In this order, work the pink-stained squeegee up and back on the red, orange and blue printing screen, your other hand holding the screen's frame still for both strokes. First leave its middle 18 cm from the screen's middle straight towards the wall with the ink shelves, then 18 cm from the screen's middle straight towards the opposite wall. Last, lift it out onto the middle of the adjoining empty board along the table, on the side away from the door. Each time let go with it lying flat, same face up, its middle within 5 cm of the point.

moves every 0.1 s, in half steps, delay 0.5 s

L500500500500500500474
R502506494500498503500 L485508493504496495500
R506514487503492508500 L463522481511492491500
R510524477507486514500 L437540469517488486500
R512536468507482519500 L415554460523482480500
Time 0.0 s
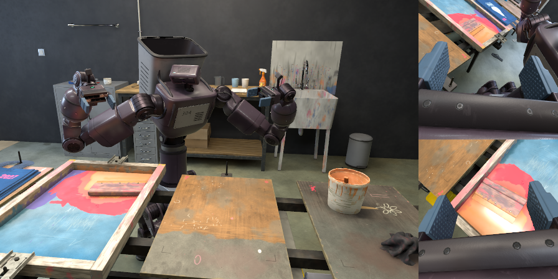C519 R397564537557550435425500434094e338617592 L553560583410507457457476587094e597627654

R515544465507480522500 L403562456527478475500e514466475
R515546468509480521500 L399562454528478474500e509460453
R516550469509480521500 L398562456527478475500e501458435
R516552472507480522500 L399562457527478475500e492458418
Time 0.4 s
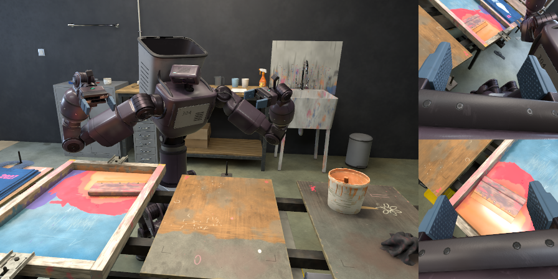C519 R399566534558554439429497430094e338616590 L545564579413515453451472583074e598625654

R517554475507478522500 L399562460525480474500e478460404
R517558475507478519500 L399560460525480474500e461462392
R517560475507478519500 L398560462525478474500e445466386
R515562476507478519500 L398560462525478474500e430468383
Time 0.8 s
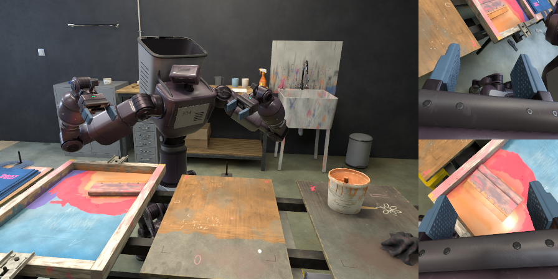C519 R402576527557566451441492420094e338614586 L524577570426540446434468568068e600617645

R516564479509478521500 L400560463525478474500
R516566479507478519500 L400560463522478474500
R516566479506478521500 L398558464522480474500
R514568481506478521500 L397558466522480474500
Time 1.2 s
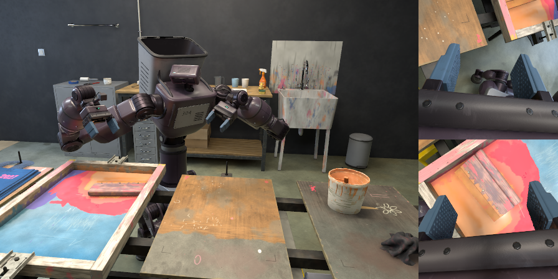C519 R406588522553577464457488411094e338613583 L502591561443562446419471551068e592610623

R513570482507476519500 L398560464521480476500
R513570482505476518500 L400560466521480476500
R512564484504478517500 L407556470520482477500
R509556484504482514500 L419548474516484482500
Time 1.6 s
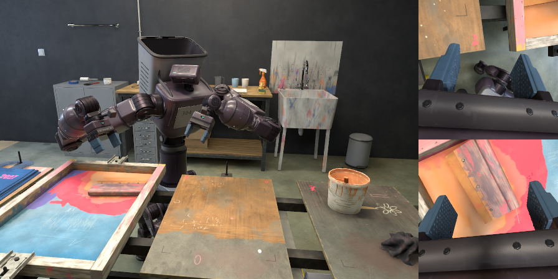C519 R409602517545586477474488404094e338611579 L481604554464579451408479533068e573604601

R508544488504486511500 L438538480512486486500
R505532491502488510500 L459524486508492491500
R502518494 L482510493
R501508498
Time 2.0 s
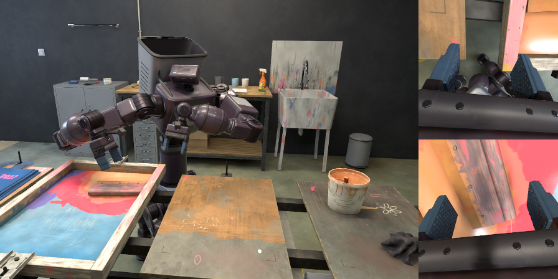C519 R412617513536593488493490401094e339609575 L460616547486591460402493517068e547599587

R502502501500500500500
hold
hold
R504506501503500500500 L495512496497498500500
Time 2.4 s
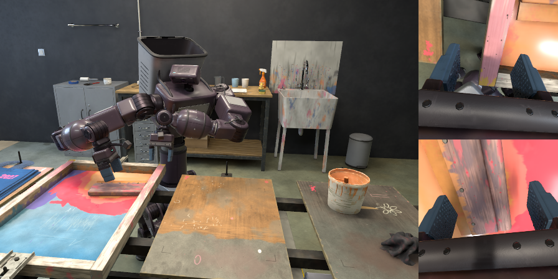C519 R413625511530595492502491400094e339607572 L450622544495594465401499511068e535598583

R510520504506498500500 L489528491491498498500
R514532505511498499500 L486548485489498498500
R518540507513498498500 L488560487490498499460
R515536507508498499500 L492558493494498500460
R506526508 L497544497497500500460
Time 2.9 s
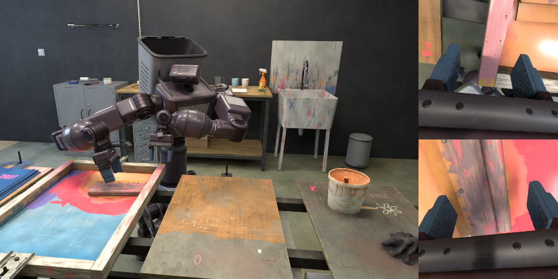C519 R414625511530595492502491400094e339607571 L451622543495593465401499511068e535598583

R501518508 L498526499
R499518510 L500512500
R499518507 L500502500500500500465
R500518503 L500500500
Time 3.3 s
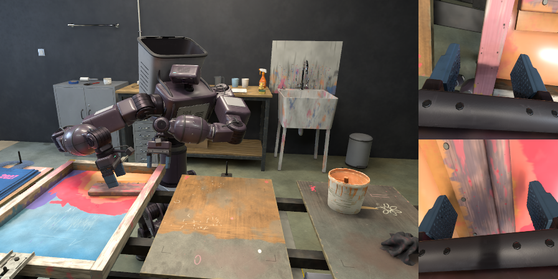C519 R417632512531595500504499400094e341609570 L448633541497591459400500509068e533603584

R500512500
R500506500
R500506500500500500500
R500506500500500500483
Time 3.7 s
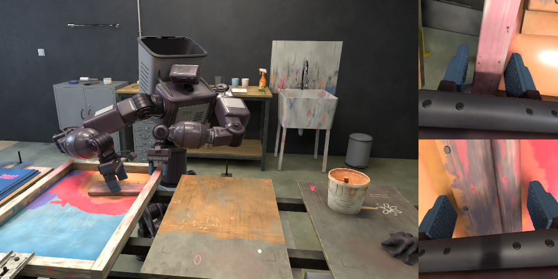C519 R417636514531595501504499400094e340610572 L448637541496591458400500509035e533604585

hold
hold
hold
hold
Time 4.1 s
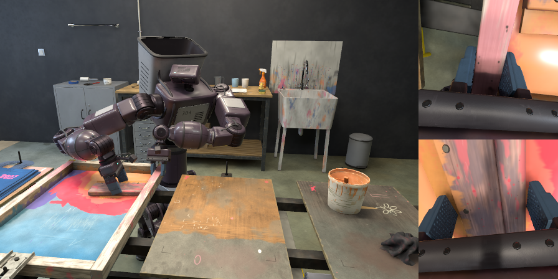C519 R417638514531595501504500400094e341610572 L448637541496591458401500510032e533604585

hold
R480502480489502498500
R457498458480502499500
R437494435472502499500
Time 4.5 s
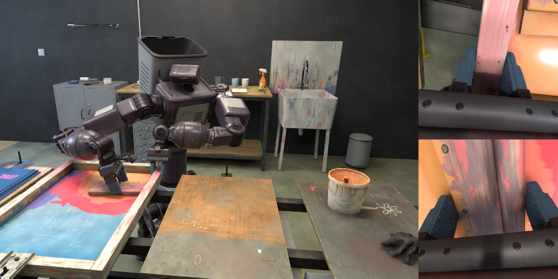C519 R417638514531595502504501400089e341610572 L448637541496591458401500510032e533604585

R431490418469504499500
R427488407470506501500e503512505
R434488402473506500500
R446490397479506500500
R456492392483504501500
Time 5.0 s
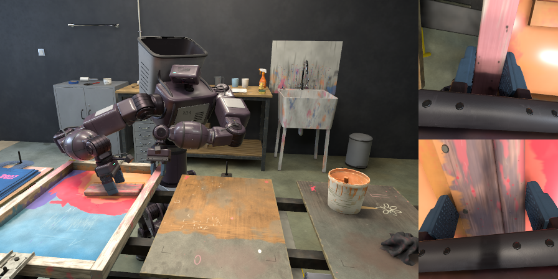C519 R412637509531595494503493400089e340610575 L448637541496591458401500510032e533604585

R468496390492504501500
R478500388500506500500
R485506389508508499500e542480409
R488508392514506499500
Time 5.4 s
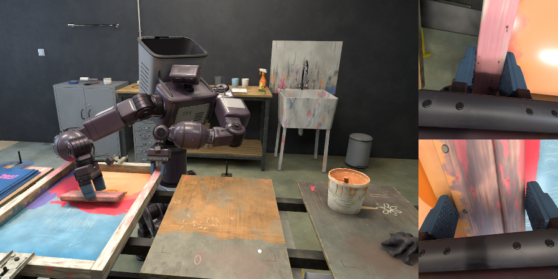C519 R398635490531592476499475403089e341611572 L448637541496591458401500511032e533605585

R492512400518506500500
R492514408523506498500
R492512424523506498500
R493510438520504499500e566464425
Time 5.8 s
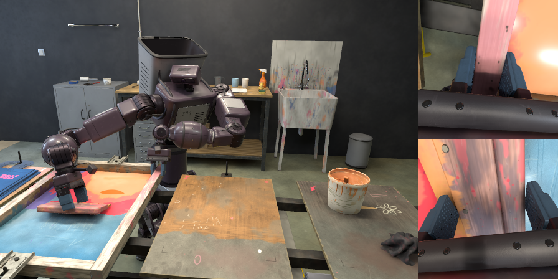C519 R391634466530592473496473404089e347607556 L448637541496591458401500511032e533605585

R495508451517502499500e562462435
R493506457e553470448
R495502464502500501510
R497500479499500502500
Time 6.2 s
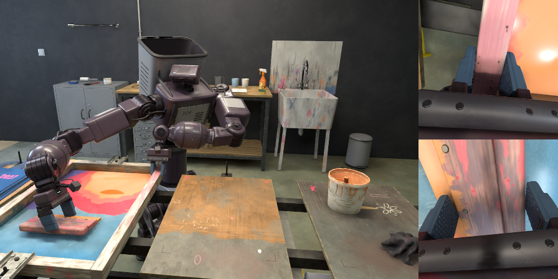C519 R389637446531594488492490401089e361600535 L448637541496591458401500511032e533604585

hold
hold
R500500500
hold
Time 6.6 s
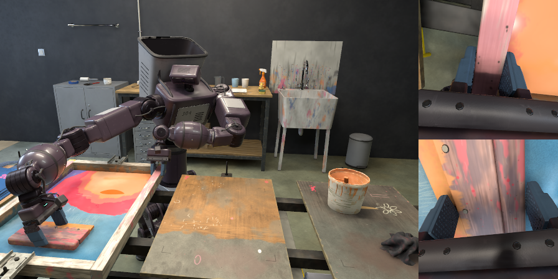C519 R388638436531595498491501400089e374594523 L448637541496591458401500511032e533604585

hold
R497482500
R494462500497500500500
R486446498490500502500
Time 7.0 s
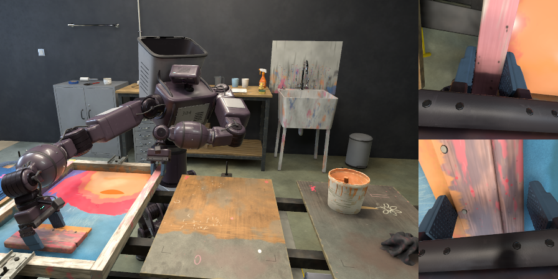C519 R388638434531595497491500400094e375594522 L448637541496591458401500511032e533604585

R480446496483500501500
R486464495
R494488498
R501500498500500500500
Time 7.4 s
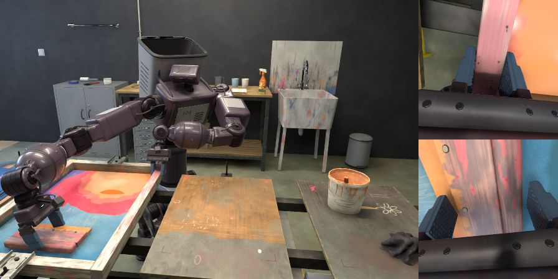C519 R388634434531595496491499400094e373592523 L448637541496591458401500511032e533604585

R500500500
hold
R500502500
R506512500503500500500
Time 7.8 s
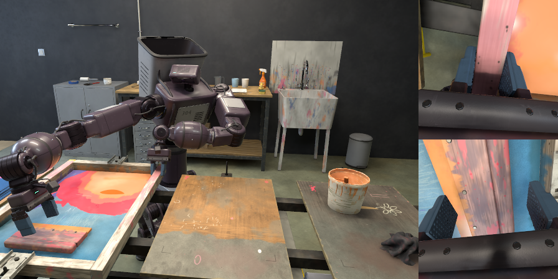C519 R385626433530595489490492401094e369588525 L448637541496591458401500511032e533604585

R511522499508500499500
R515528498511500499500
R517532499511500499500
R511530502508500499500
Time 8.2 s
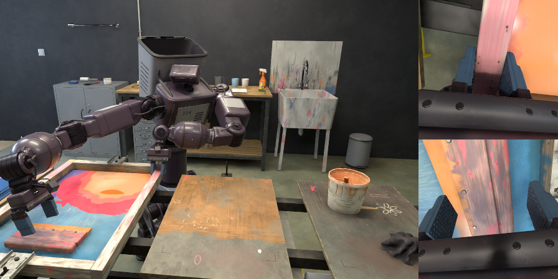C519 R385626433530595489490492401094e369588525 L448637541496591458401500511032e533604585

R503522505
R501518508
R501518508
R500518506
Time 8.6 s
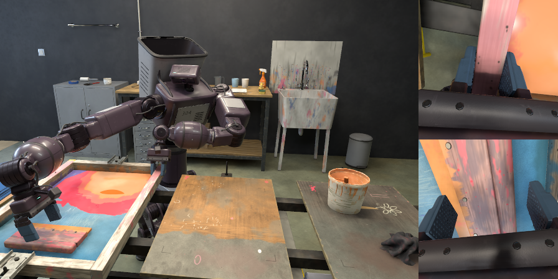C519 R388632433531595496491499400094e374591522 L448637541496591458401500511032e533604585

R500516503
R500510500
hold
hold
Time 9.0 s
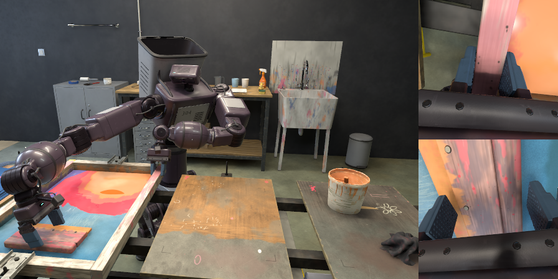C519 R388636434531595497491500400094e373593523 L448637541496591458401500511032e533604585

R500504500500500500483
hold
hold
hold
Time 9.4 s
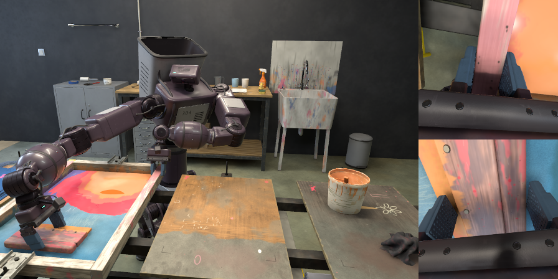C519 R388638435531595497491500400094e374593523 L448637541496591458401500511032e533604585

hold
hold
hold
hold
R501502514492500501500e466512526
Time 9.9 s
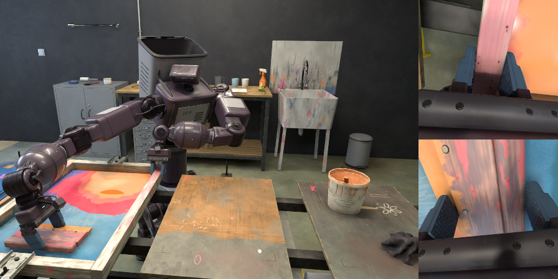C519 R388638435531595498491501400089e374593523 L448637541496591458401500511032e533604585

R503500530483500501500e437522551
R504498544480500501500e428528567
R508498555480500501500e433540571
R506494563480500501500e438550581
R505492573477500502500e437544588
R507490586477500502500
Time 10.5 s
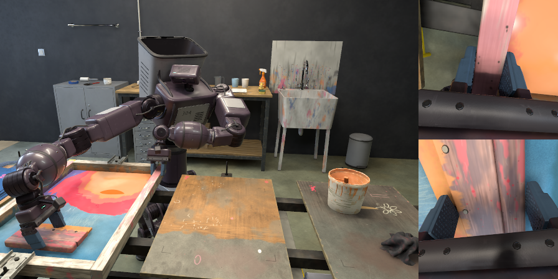C519 R388638437530595495491498400089e368595528 L448637541496591458401500511032e533604585

R508492597480500501500
R508494600484498500500
R511496600490498499500
R511498600e469524584
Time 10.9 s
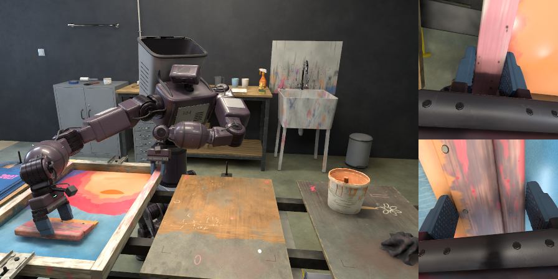C519 R390636449529594481490483402089e354603544 L448637541496591458401500511032e533604585

R510502601501500498500e477524578
R510504604507500498500e479512572
R510508604513500498500e481508571
R510510604517500499500
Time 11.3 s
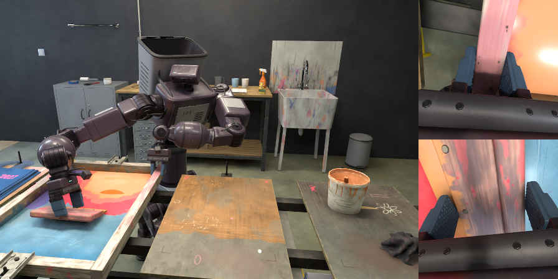C519 R391634469528591469491471405089e343608564 L448637541496591458401500511032e533604585

R512512606523500498500
R512514606527500497500
R509512596527498497500
R507510580525498498500
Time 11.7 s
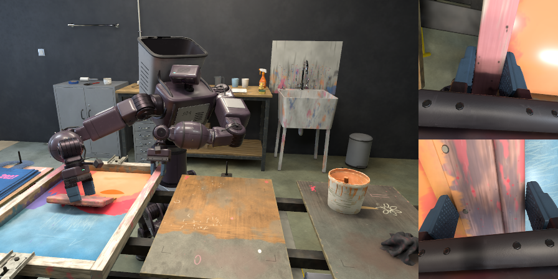C519 R393634491528592471491473404089e338611580 L448637541496591458401500511032e533604585

R506508561518500497500
R505504546508500499510
R503502530
hold
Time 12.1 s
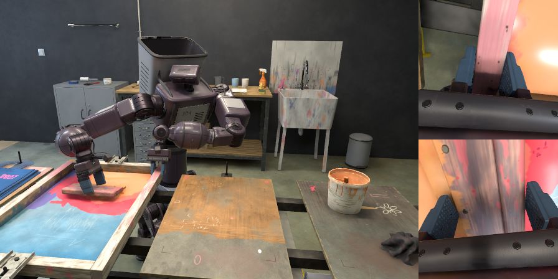C519 R396637513530595487490489401089e335610591 L448637541496591458401500511032e533605585

R502500501
hold
R500500500500500500500
hold
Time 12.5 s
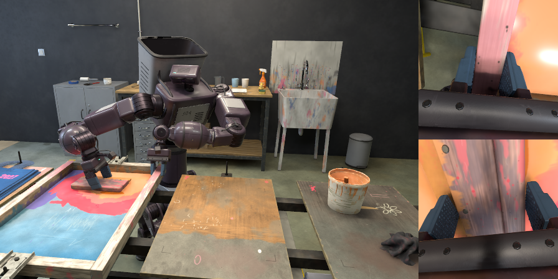C519 R397638525531595497491500400089e335609598 L448637541496591458401500511032e533605585

hold
R500496500
R499482502
R494464500
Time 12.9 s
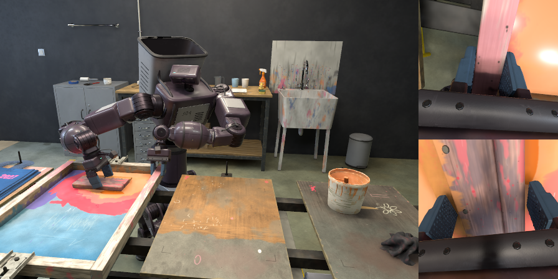C519 R397638525531595497491500400094e334609598 L448637541496591458401500511032e533605585

R484448497490500502500
R478446494483500501500
R484464497486500501500
hold
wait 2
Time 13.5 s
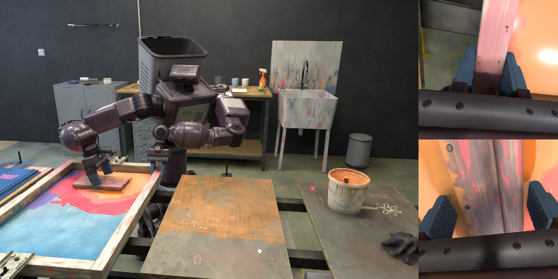C519 R396632525531595496491499400094e333606598 L448637541496591458401500511032e533605585

R506510500506500500500
R511522496508500499500
R515530495511500499500
R517532496511502499500
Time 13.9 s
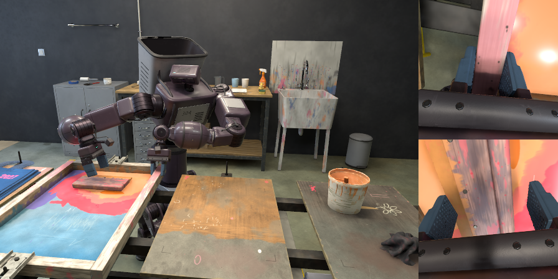C519 R393626525530595488491491401094e333606600 L448637541496591458401500511032e533605585

R511528499508502499500
R505522504 L500500500500496500530
R501518508
R499516510
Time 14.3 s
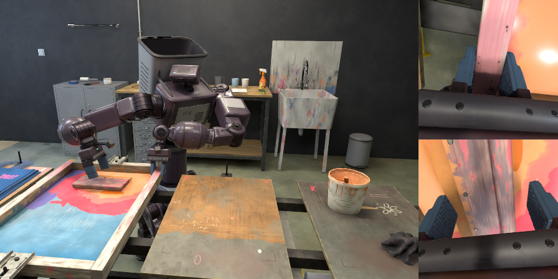C519 R395629524530595492491495401094e333606597 L448637541496591458401500511032e533605585

R499516507
R499516502
R500510500 L500500500
hold
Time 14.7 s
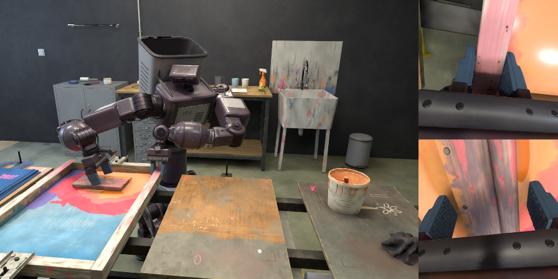C519 R397635525530595497490500401094e334607596 L448637541496591458401500511032e533605585

hold
R500504500498500499483
hold
hold
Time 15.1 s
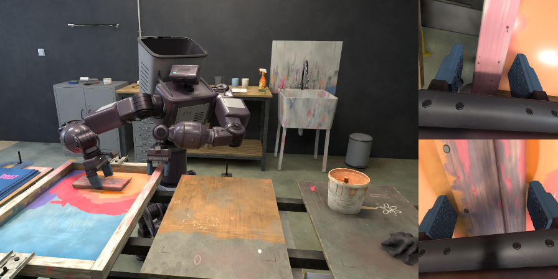C519 R397638526531595497490500401094e334608598 L448637541496591458400500509062e533605585

hold
hold
hold
hold
hold
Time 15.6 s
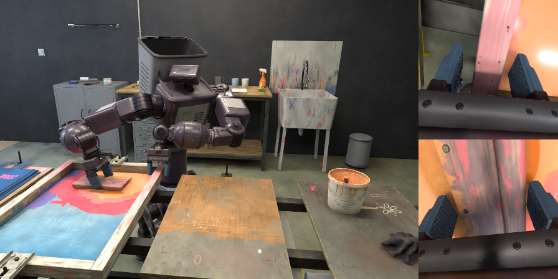C519 R397638526531595498490501401090e334608598 L448637541496591458400500509062e533605585

R505478497 L500468506
R512448492 L504436511
R530422487 L518414519500498500500
R550416480 L534414525500496500500
R573432468 L563432525500492500500e555460500
R589454461 L587454525500488500500e581454507
